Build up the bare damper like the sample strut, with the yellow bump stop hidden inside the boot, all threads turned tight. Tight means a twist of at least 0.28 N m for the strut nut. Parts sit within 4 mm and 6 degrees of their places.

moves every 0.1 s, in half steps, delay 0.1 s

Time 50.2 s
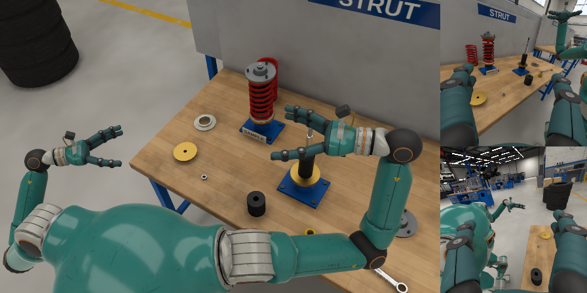C550 R518648377405507532532512594126t500425646i512574647m488574647e563714335 L397695418598507519520489403126t500575645i512426647m488426647e319738353

hold
B502500496
B506501485
B511503470
B517504455
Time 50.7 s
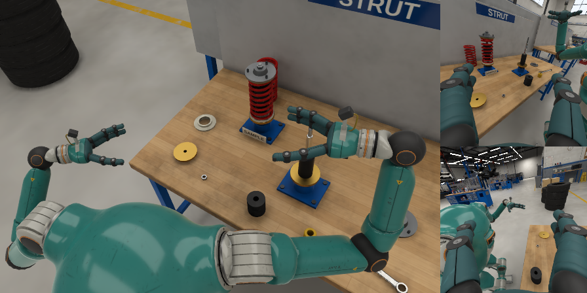C550 R520648375406507534535512593126t500425646i512574647m488574647e564714333 L400695420598507517517490402126t500575645i512426647m488426647e320738356

B522505443
B525505435
B527505429
B528505428
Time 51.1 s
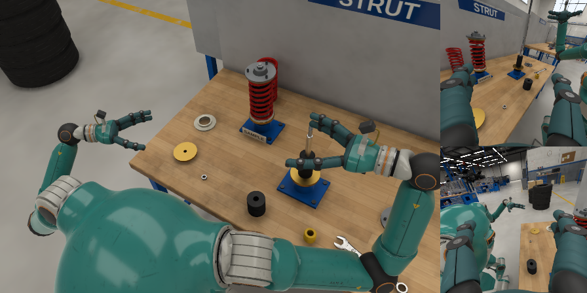C550 R529648369414507550551512585126t500425646i512574647m488574647e565714320 L419695434600507499500489401126t500575645i512426647m488426647e328738382

B527505429
B525505435
B522504443
B517504454
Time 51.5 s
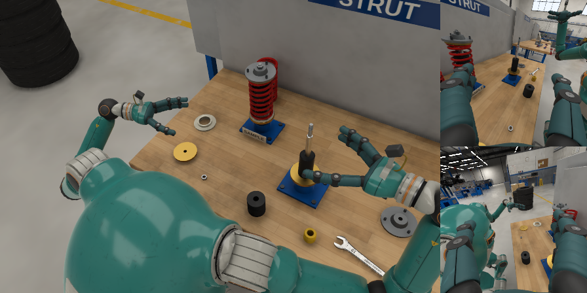C550 R539648359426507567567512573126t500425646i512574647m488574647e564714303 L445695445597507478479489403126t500575645i512426647m488426647e345738414

B512503467
B506501483
hold
hold
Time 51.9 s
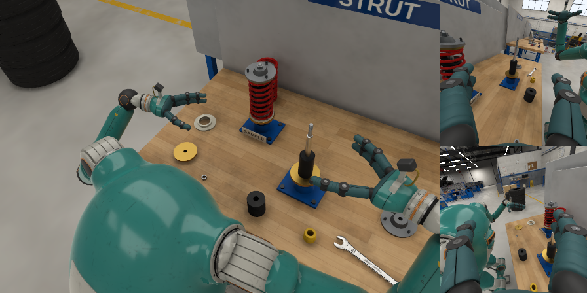C550 R542648354432507573573512567126t500425646i512574647m488574647e562714295 L456695448595507470471489405126t500575645i512426647m488426647e356738428

hold
hold
hold
hold
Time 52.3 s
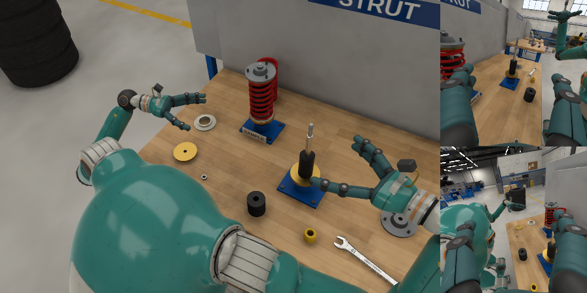C550 R542648354432507573573512567126t500425646i512574647m488574647e562714295 L455695447595507471471489405126t500575645i512426647m488426647e356738427

hold
L495512513502496504500t500492500i500509500m500509500
L488528528505492507500t500488500i500512500m500512500
L483544546509488512500t500489500i500511500m500511500
L478556557510486515500t500491500i500511500m500511500
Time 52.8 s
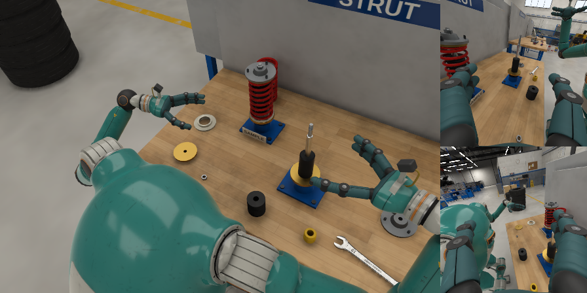C550 R542648354432507573573512567126t500425646i512574647m488574647e562714295 L454698450596510474475491404117t500568646i512434647m488434647e355738426

L475562567511484518500t500493500i500511500m500511500
L474566568511482520500t500494500i500511500m500511500
L472566567511480520500t500494500i500510500m500510500
L475566567510480519500t500494500i500504500m500504500
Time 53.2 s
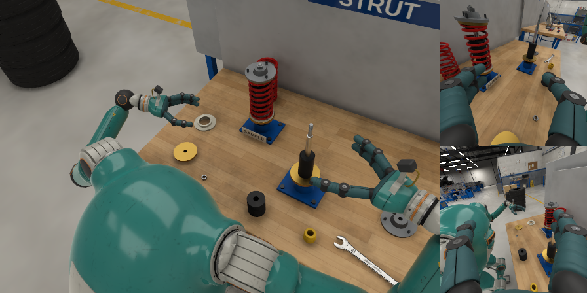C550 R542648354432507573573512567126t500425646i512574647m488574647e562714295 L449712464596524486487496401094t500558646i512447647m488447647e351736425

L475566567509480521500t500493500i500504500m500504500
L474566568509480521500t500501500
L474564568509478521500t500488500i500513499m500513499
L477564568508478523500t500497500i500501500m500501500
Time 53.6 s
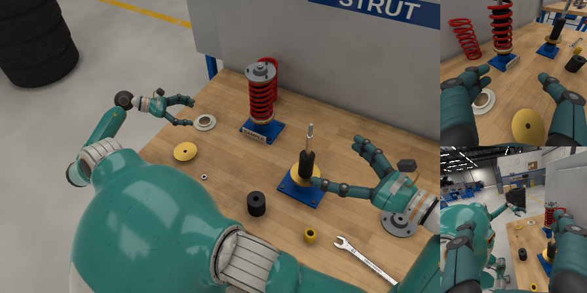C550 R542648354432507573573512567126t500425646i512574647m488574647e562714295 L444726479592538502501502400082t500552646i512453647m488453647e349734424

L479566564506478522500t500493499i500503500m500503500
L484564563506478522500t500501499i500494500m500494500
L496560551504480521500i500496500m500496500
L507552539503484518500t500502500
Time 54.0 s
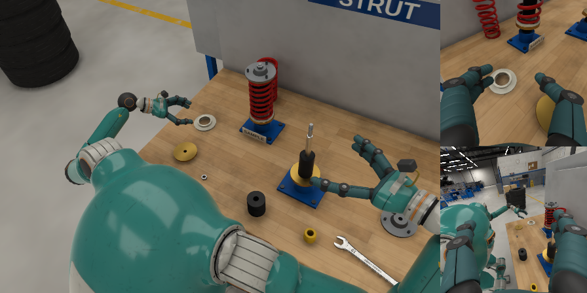C550 R542648354432507573573512567126t500425646i512574647m488574647e562714295 L439741494583552518516508402071t500545646i512457647m488457647e349733426

L514542527502486513500
L517532515501490510500e518512508
L512516507501494505500
L503504502
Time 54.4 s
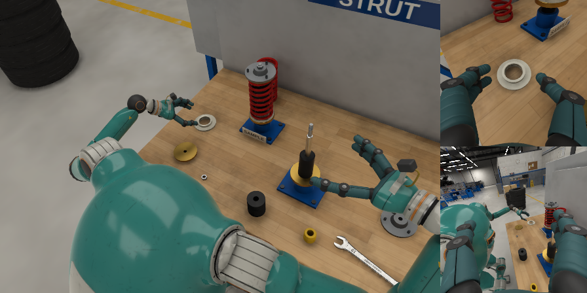C550 R542648354432507573573512567126t500425646i512574647m488574647e562714295 L442751501575560527525512404077t500547646i512454647m488454647e352734429

hold
hold
L514518504
L527536509
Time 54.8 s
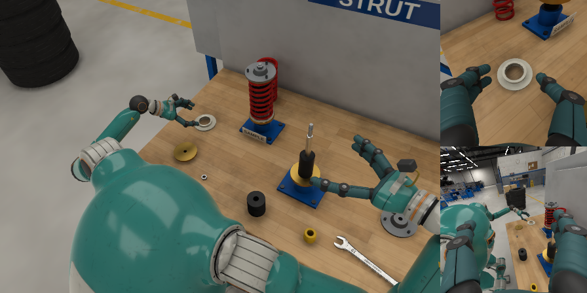C550 R542648354432507573573512567126t500425646i512574647m488574647e562714295 L442751501574560528526513404077t500547646i512454647m488454647e352734429

L533544515
L534544513499500502500
L531538511
L523528509500500500500
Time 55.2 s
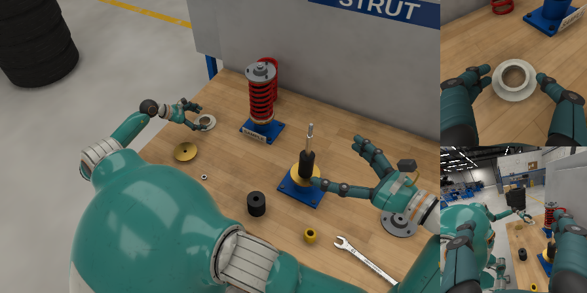C550 R542648354432507573573512567126t500425646i512574647m488574647e562714295 L450761503574561528526512404077t500547646i512454647m488454647e358737431

L511514504
hold
L500500500
hold
Lt500492500m500509500
Lt500491500m500521500
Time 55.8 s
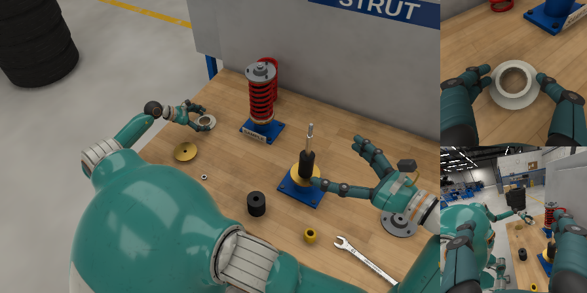C550 R542648354432507573573512567126t500425646i512574647m488574647e562714295 L452763504574561528526512404077t500547646i512454647m488454647e361739432

Lt500486499m500520500
Lt500493500m500517500
Lt500491499m500522497
L500502500t500489499
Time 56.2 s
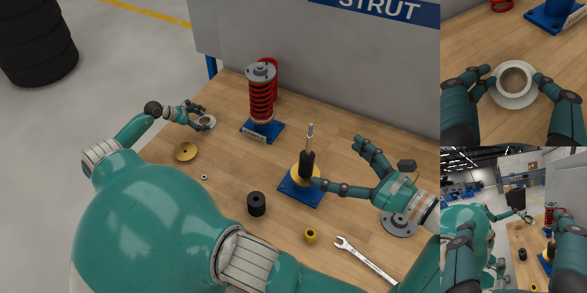C550 R542648354432507573573512567126t500425646i512574647m488574647e562714295 L452763504574561528526513404067t500543646i512454647m488464648e361739432

Lt500487498
Lt500484497
Lt500481496
Lt500479496
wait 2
L499484502
L500468500e499492509
